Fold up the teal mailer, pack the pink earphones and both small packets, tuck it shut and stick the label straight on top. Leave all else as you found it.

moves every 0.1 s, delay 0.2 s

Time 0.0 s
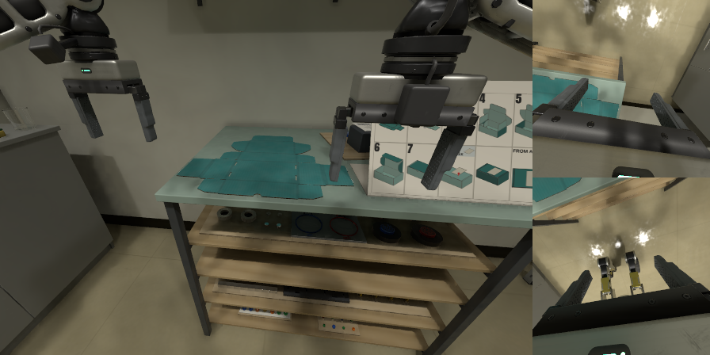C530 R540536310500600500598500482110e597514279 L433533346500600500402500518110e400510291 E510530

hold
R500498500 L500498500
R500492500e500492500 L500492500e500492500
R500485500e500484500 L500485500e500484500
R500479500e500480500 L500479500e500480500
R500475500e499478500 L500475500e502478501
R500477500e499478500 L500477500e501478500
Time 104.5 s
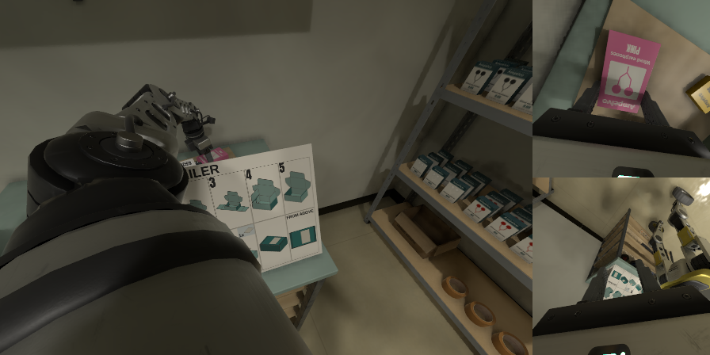C543 R609564246469588537465526410050e605547163 L442631415510599509567500426068e447546345 E555543

L501463500
L501454499
L503452499
L507454500
L516457500500501499500
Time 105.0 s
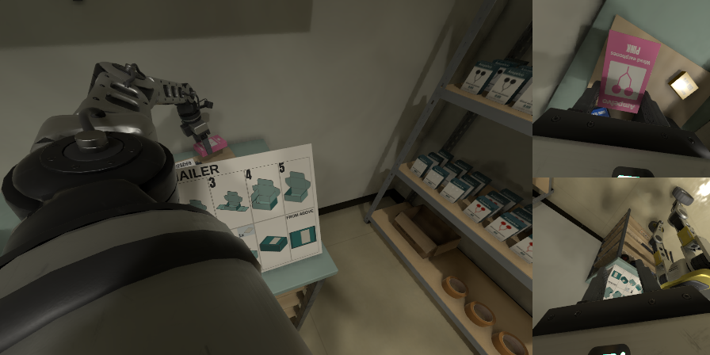C544 R609564246469588537465526410050e605547163 L442614415510599510567500426068e437536342 E555543

L526460500501502499500
L537464501501502499500
L545467501501502498500
L547467500501503498500
L546466500501503498500
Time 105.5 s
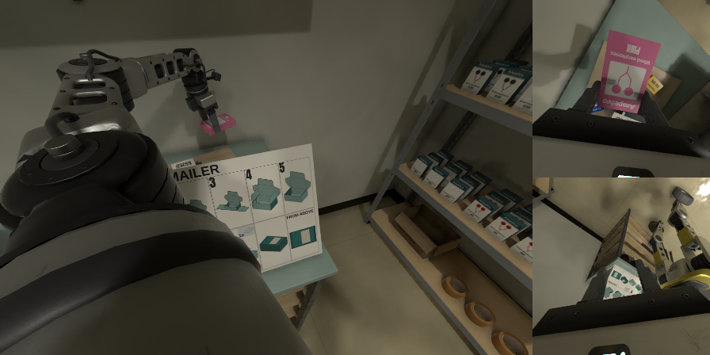C543 R609564246469588537465526410050e605547163 L456591415512599511565500424068e431532339 E555543

L546466501501503498500
L546467501502503498500
L546468500502503498500
L546467500501502498500
L545468501501502498500
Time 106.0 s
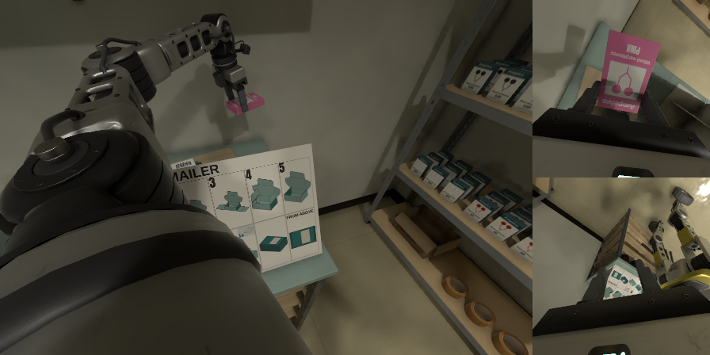C544 R609564246469588537465526410050e605547163 L482572415516598513561500421068e440530344 E555543

L543470501502503498500
L536475499e524488505
L525482499501501499500e518489503
L513491500e509495501
L504498500500501499500e502497500
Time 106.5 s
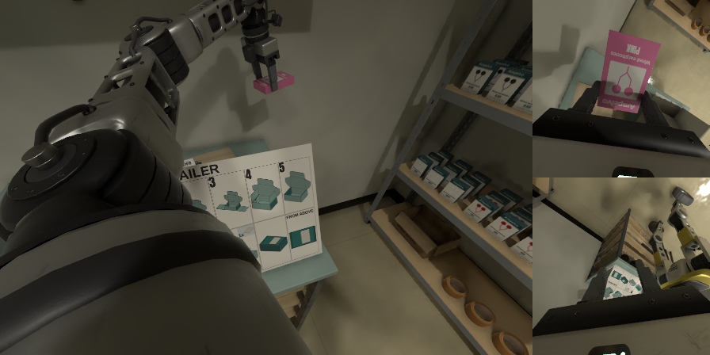C544 R609564245469588537465526410050e605547163 L504556415520597515558500418068e455524349 E555543

Le499499500
hold
hold
L500500500
B496500505
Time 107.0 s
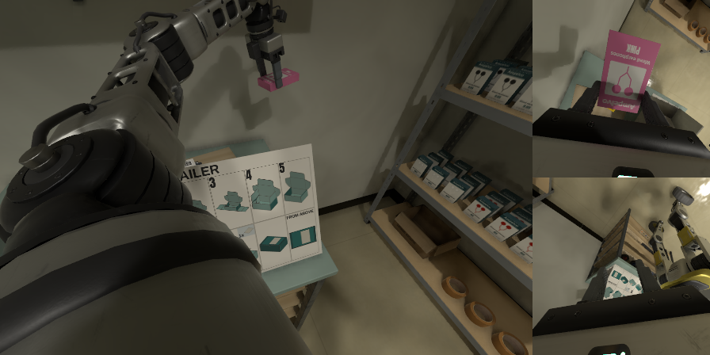C544 R609564246469588537465526410050e605547163 L506555415521597515557500418068e457522349 E555543

B490500515
B483500525
R498499500 L497499500 B477499535
B471499544
L498499499 B465498552
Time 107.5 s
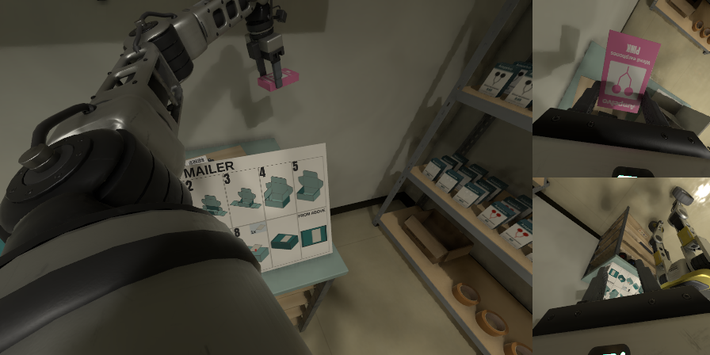C544 R609564246469588537465526410050e605547162 L506555415521597515557500418068e460522350 E555543

R499499500 B460498559
R499499500 B456497566
L499500500 B453497571
R500500500 L499500500500499500500 B450497574
B448497576
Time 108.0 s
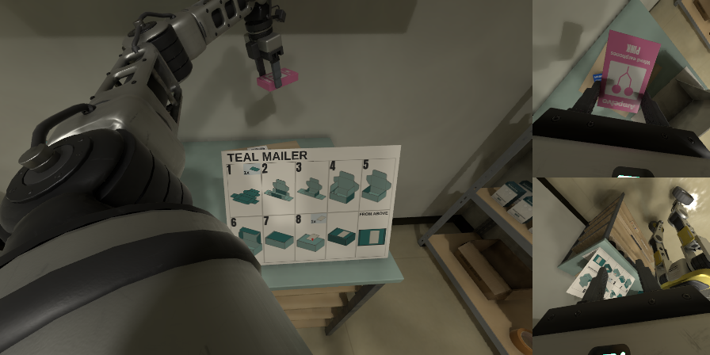C544 R609564246469588537465526410050e606547162 L505555415521597515557500418068e462522351 E555543

B448496578
B449496578
B450496576
B451496573
B454497568
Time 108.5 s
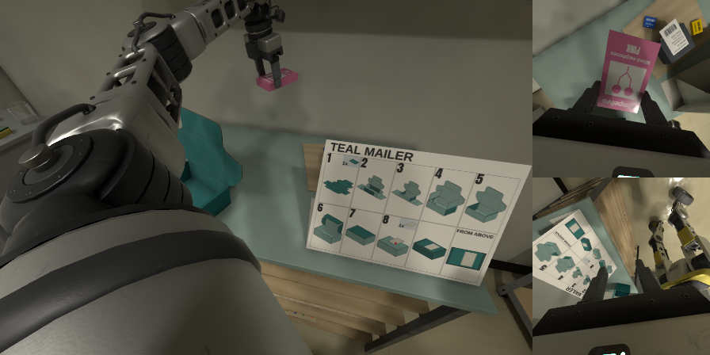C544 R609564246469588537465526410050e606547162 L505555415521597515558500418068e462523351 E555543

L501499499 B458498563
B463498556
B468498548
L502500500 B474499540
B480500531
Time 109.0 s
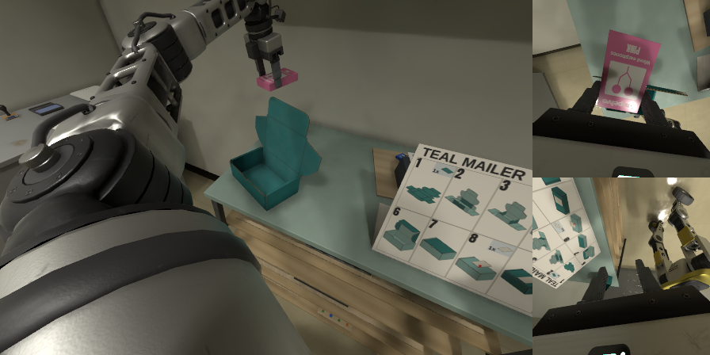C544 R609564246469588537465526410050e606547163 L505555415521597515558500418068e460523351 E555543

R501501500 L502501500 B486500520
B493500510
R501500498 L502500500500501501500
hold
L501500500500500500500
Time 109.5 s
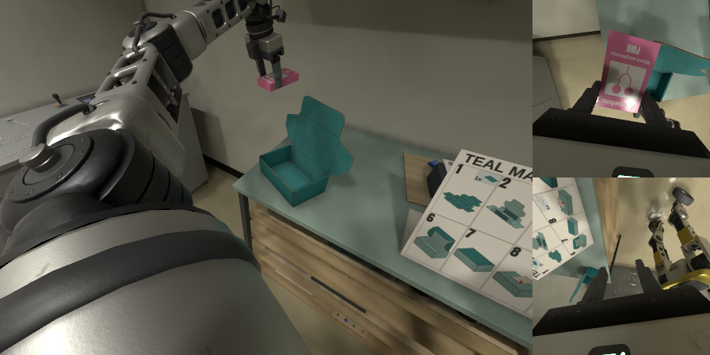C543 R609564246469588537465526410050e605547164 L506555415521597515558500418068e457523349 E555543

R500500500
L499499500
hold
hold
hold
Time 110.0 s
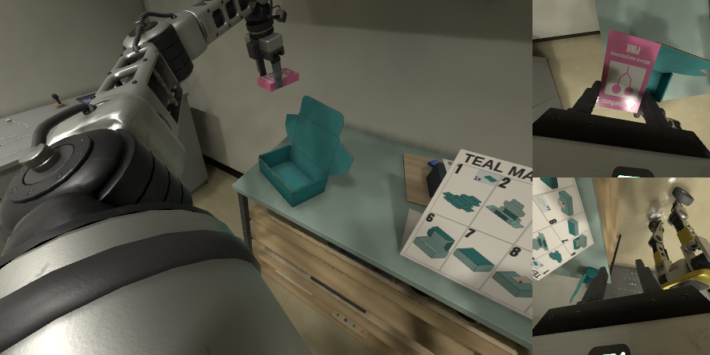C544 R610564245469588537465526410050e605547163 L506555415521597515557500418068e457522349 E555543

L503509492
L506520483499501501500
L509532474498502502500
L513540467498502503500
L514543462498502503500
L515543461498502502500
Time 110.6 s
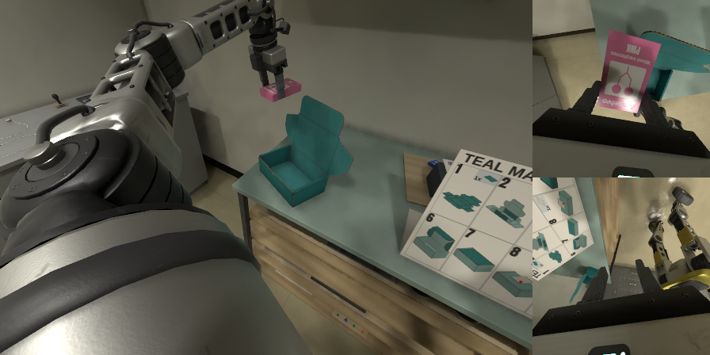C544 R609564245469588537465526410050e605547163 L509563409519597513556500417068e452526348 E555543

L514544461497502502500
L513544462497502503500
L512545466498502503500
L511546472498502502500
L510547482
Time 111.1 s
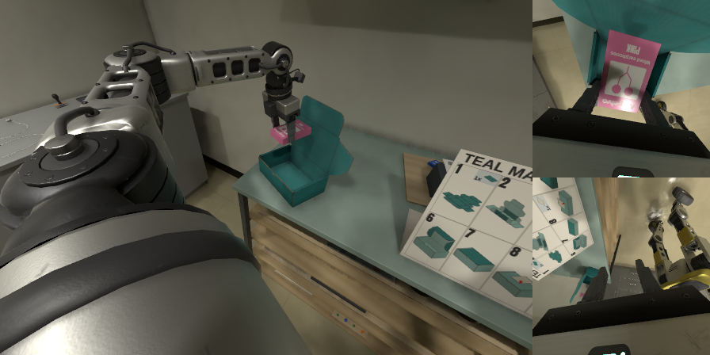C544 R609564245469588537465526410050e605547163 L516588387514599509553500415068e446531346 E555543

L509548493e515507505
L508549499500500500500e518507505
L506547501
L504540502
L503531503
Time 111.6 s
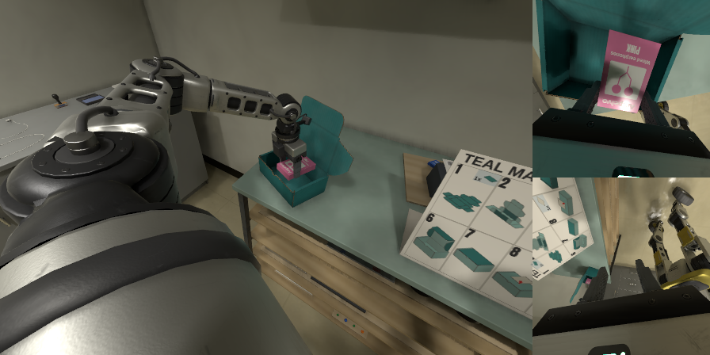C544 R609564245469588537465526410050e605547163 L522615379512599507552500414068e453536348 E555543

L503524502
L502519501500500500514
L501511501500500500512
hold
hold
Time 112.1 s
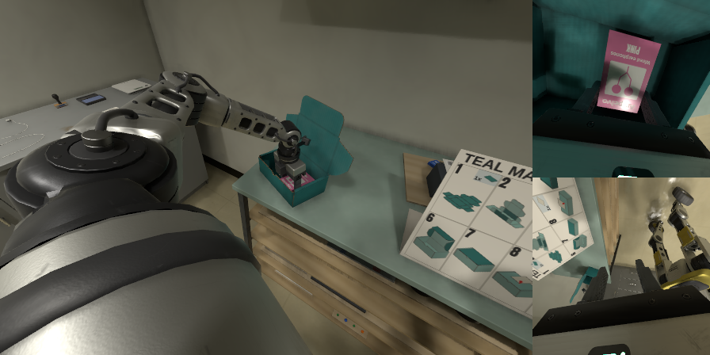C544 R609564245469588537465526410050e605547163 L524632380512599507552500414076e460542350 E555543

L500497500
L500488500
L500476499
L498460498
L496449498
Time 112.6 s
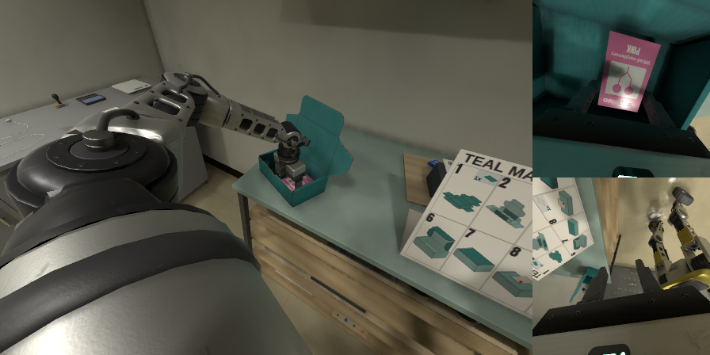C544 R609564245469588537465526410050e605547163 L524631380512599507552500414080e460541349 E555543

L494445502
L493446507500500500503
L490448516501499499500
L487450526501498498496
L484452533501498498500
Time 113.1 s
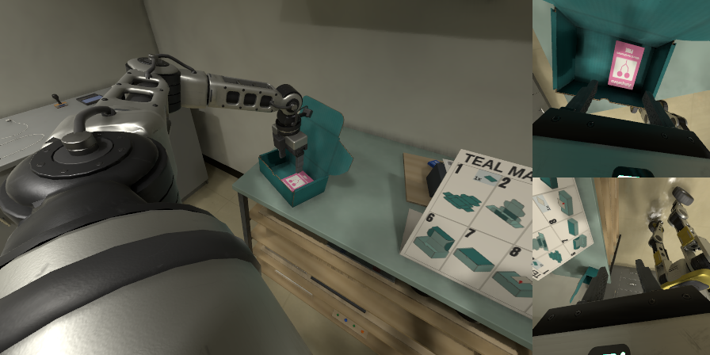C544 R609564245469588537465526410050e605547163 L521604381513599508552500414081e450534348 E555543

L484454536502499498500
L483454535502498497500
L484453534502498497500e505488500
L485454535502498497500
L487457534502498498497
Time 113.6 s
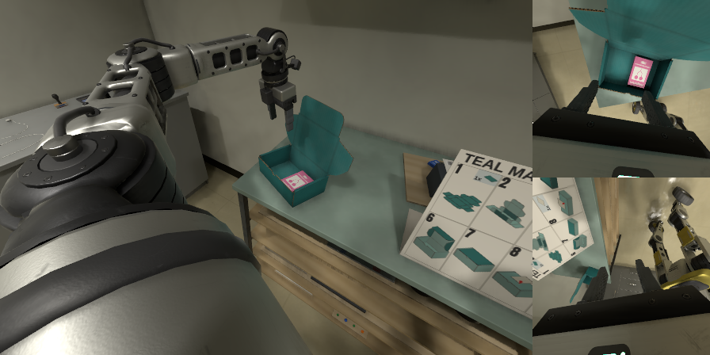C544 R609564245469588537465526410050e605547163 L513577398517598511555500416077e447530347 E555543

L490467527502499499507
L493477519502499499500
L496488510
hold
hold
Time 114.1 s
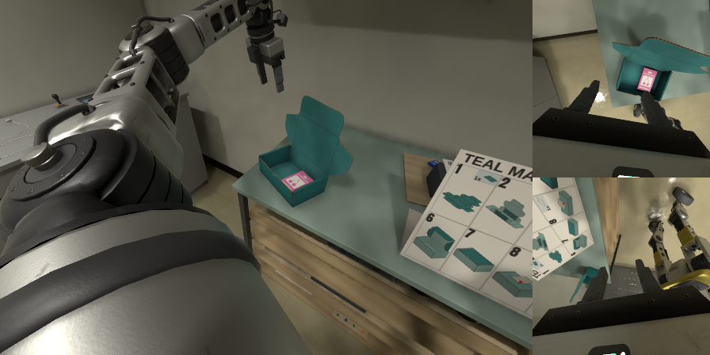C544 R609564245469588537465526410050e605547163 L506556414521597514557500418074e455523349 E555543

hold
hold
hold
B502500498
B506500491
B512500480
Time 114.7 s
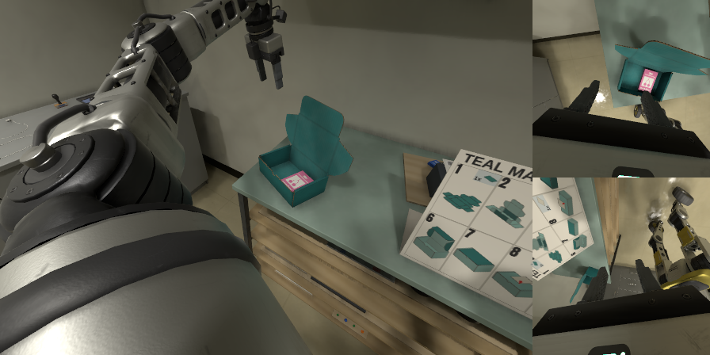C544 R609564245469588537465526410050e605547163 L506555415521597515557500418074e456523349 E555543

B518499469
L503500501 B524499460
R501501499 L503500500 B529499452
B534499444
B538498437
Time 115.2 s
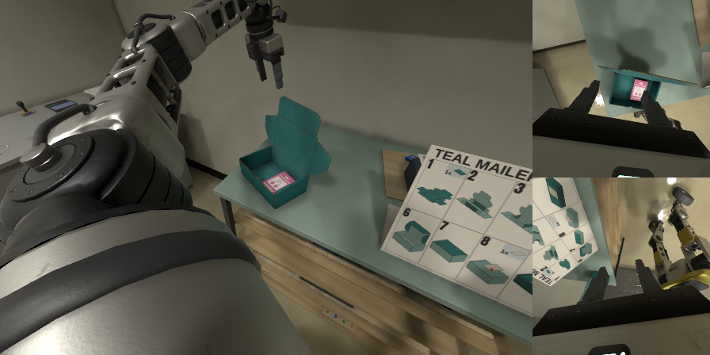C543 R610564245469588537465526410050e605547163 L506555415521597515557500418074e457523349 E555543

R501500499 L502500500 B541497432
B544497427
B545497424
B546496422
B547496422
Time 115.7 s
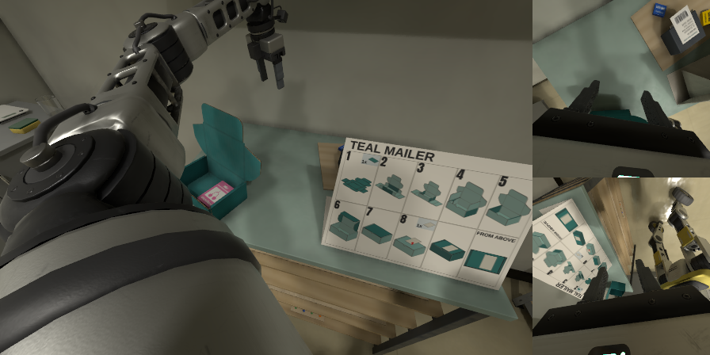C544 R610564245469588537465526410050e605547163 L507555415521597515557500418074e457523349 E555543

B546497423
B544497426
B542497430
B539498435
B536498441
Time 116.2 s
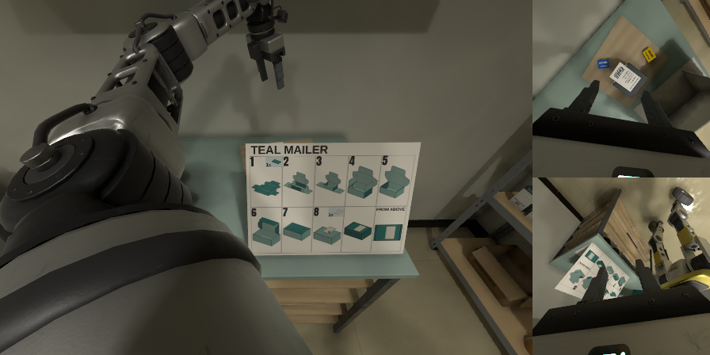C544 R609564245469588537465526410050e605547162 L507556415521597515557500418074e457523349 E555543

B531498448
B526499456
R499500500 L498499499 B520500466
L497500500 B515500476
B509500486
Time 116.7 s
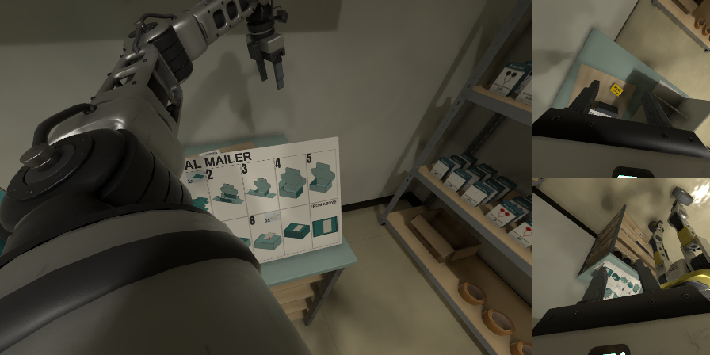C544 R609564245469588537465526410050e605547163 L506555415521597515557500418074e456523349 E555543

R500499501 L498500500
hold
hold
hold
R500501500
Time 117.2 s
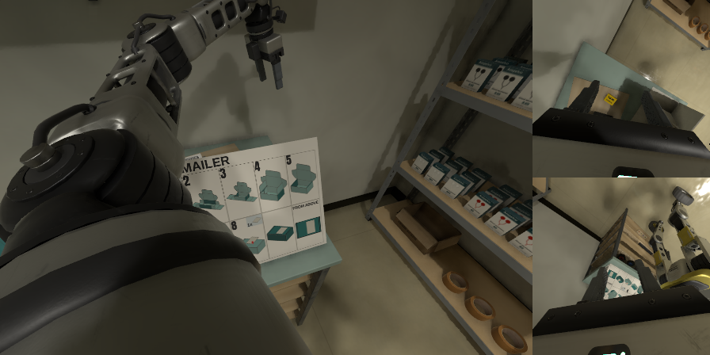C544 R610564246469588537465526410050e605547163 L506556415521597515557500418074e456523349 E555543

hold
hold
hold
L497507498500502501500
L492516496499504502500
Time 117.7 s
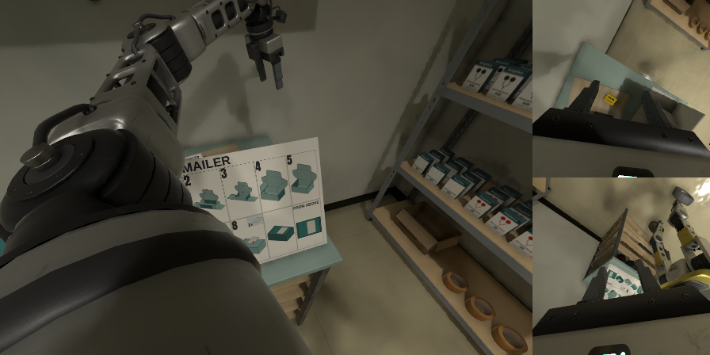C544 R609564245469588537465526410050e605547163 L506556415521597515557500418074e456523349 E555543

L486526493499505502500
L482534491499507503500
L479541489498509504500
L477545488497510505500
L476546488498510505500
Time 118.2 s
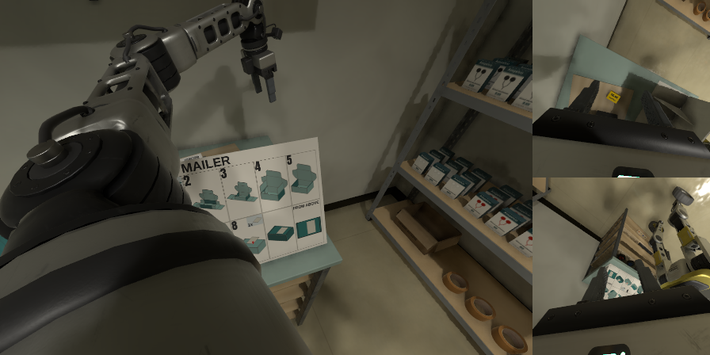C544 R609564245469588537465526410050e605547163 L500566412518598512550501413074e449527347 E555543

L477546488498510504504
L477545488498510504500
L477543488498510504497
L477541488498509504500
L480537489498508504500
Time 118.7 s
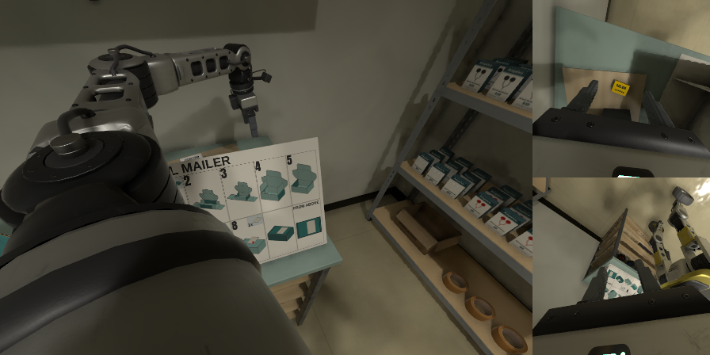C544 R609564245469588537465526410050e605547163 L488592405511599505532501405078e440532344 E555543

L486528492498506503500
L491518495499504502500
L496510498
L498504499
hold
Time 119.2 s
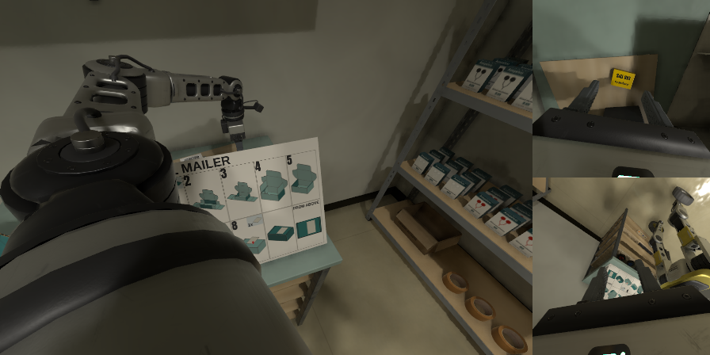C544 R609564245469588537465526410050e605547163 L478609400505600501519500402075e437534342 E555543

L500500500
hold
hold
L500507499500501499500
L500516498500501497500
L501525499501500496500
